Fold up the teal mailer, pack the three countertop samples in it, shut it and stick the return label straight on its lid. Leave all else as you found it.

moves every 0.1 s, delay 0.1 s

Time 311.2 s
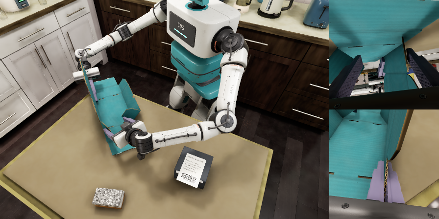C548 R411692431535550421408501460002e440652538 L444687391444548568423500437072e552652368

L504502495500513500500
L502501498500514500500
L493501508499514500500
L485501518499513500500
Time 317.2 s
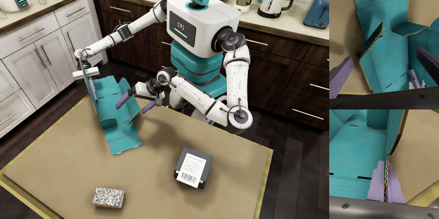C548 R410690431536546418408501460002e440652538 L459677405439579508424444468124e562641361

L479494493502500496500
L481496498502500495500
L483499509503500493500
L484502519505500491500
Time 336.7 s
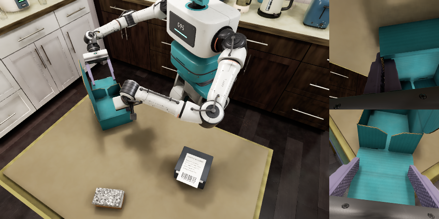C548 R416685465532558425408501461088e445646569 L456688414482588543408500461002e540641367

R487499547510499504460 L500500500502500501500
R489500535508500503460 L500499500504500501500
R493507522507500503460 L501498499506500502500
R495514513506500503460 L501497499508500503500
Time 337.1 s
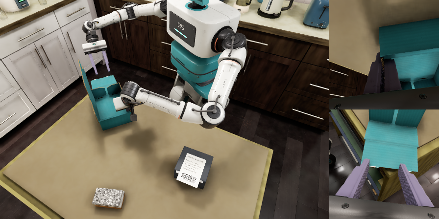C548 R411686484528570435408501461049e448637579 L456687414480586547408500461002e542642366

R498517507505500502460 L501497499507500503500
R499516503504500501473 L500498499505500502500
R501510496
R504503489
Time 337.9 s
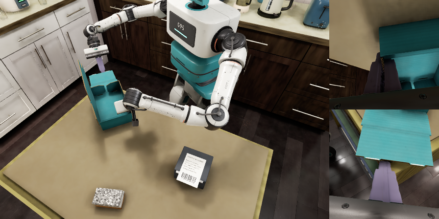C548 R414689477526576441408501461000e445639574 L456687413478582552408500461002e544643366

R509476480507500503500 L499503502495500498500
R508479484507500503500 L499503504495501498500
R506482486506499503500 L499503504495501498500
R505483486506499502500 L499503503496500498500
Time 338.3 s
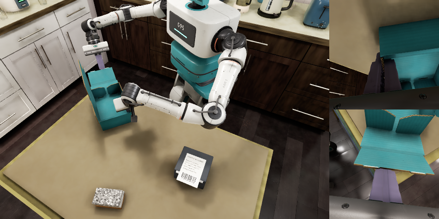C548 R417680469522583449408500461000e440637567 L456688414481587545408500461002e541642366

R508481482506500502500e488490479
R510479477506500503500
R512482472506500503500 L500501500500501500500
R513487469506500502500 L500501500
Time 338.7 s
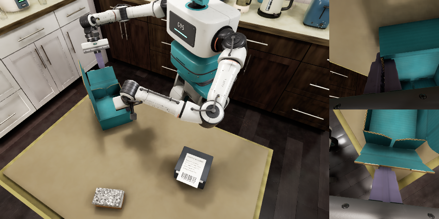C548 R421672460519589457408501460000e435633556 L456688415481588543408500461002e540641367

R513493467506500502500
R514498467506500503500
R514501468506500503500
R513503469506500503500
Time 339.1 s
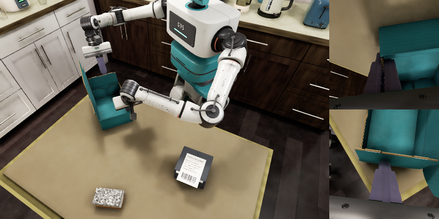C548 R427670446515593467408501461000e432630538 L456688414482588543408500461002e540641367

R513508471504500502500
R513514473503500501500
R510522479503500501500
R508527486504499502500
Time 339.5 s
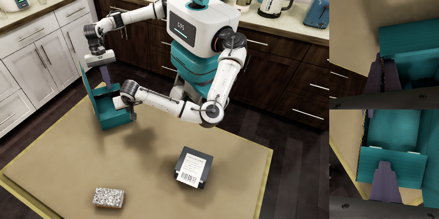C548 R432675435512596473408501461000e432630525 L456688414482589542408500461002e540641367

R506531498509497505500
R504531509514495507500
R504527513517493508500
R504521513518493508500
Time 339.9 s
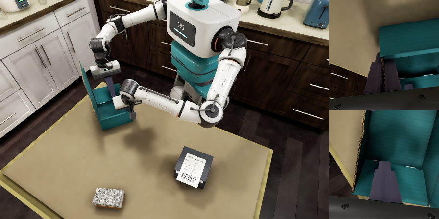C548 R434686436506599489410500456000e433631519 L456688414482589542408500461002e540641367

R504514511517494507500
R502509511515495506500
R497505514511497505500 L501500498
R491503518506499503500e497494503 L501500496
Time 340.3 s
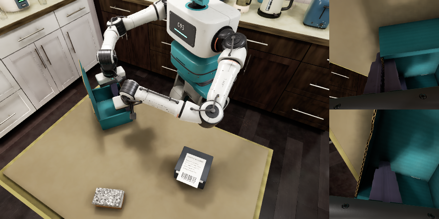C548 R436692441495599513415503448000e437629507 L456688415482588543407500462002e540641367

R490502519e494493511 L502501492
R490502520503501501500e494493513 L503501486
R491502518 L504501484
R492503516 L504501484
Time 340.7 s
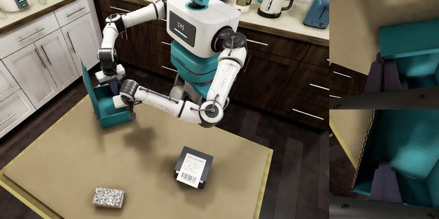C548 R434691445494599514415502448000e435626510 L456688415482588544407499464003e540641367

R493504512 L503501486
R493508513
R492511513
R492513514
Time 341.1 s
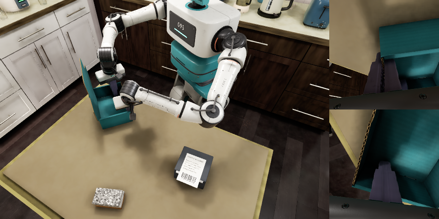C548 R434691445495599512415502447000e434626512 L456688415483588544407499464002e540641367

R492514514
R493513513 L503500486
R494509507 L502500488
R496506500 L500500491
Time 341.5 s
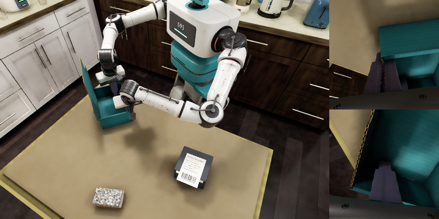C548 R434693445495599513415502447000e434627512 L456688415483588544407499464002e540641367

R499502493 L499500494
R502499488 L498500498
R502498489
hold
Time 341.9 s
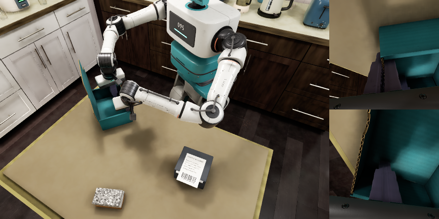C548 R434694441494598516415503448000e436627506 L456688414482588543408500462002e540641367

L500500501
hold
hold
hold
R498493493488508495500
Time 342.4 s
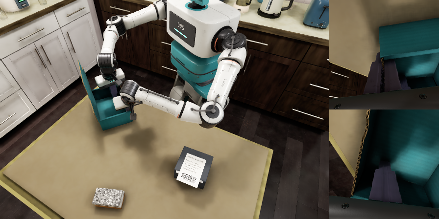C548 R434693441494598516415503448000e437627505 L456688414482588543408500461002e540641367

R495484488477515491500
R494472493482511493500
R497464498
R500464500
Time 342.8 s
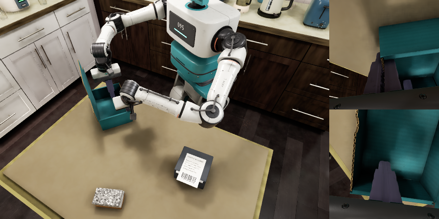C548 R432685438503600494408500460000e433625516 L456688415482588543408500461002e540641367

R499471503
R495483511502500500500
R492495517503500501500
R495503513503500501500
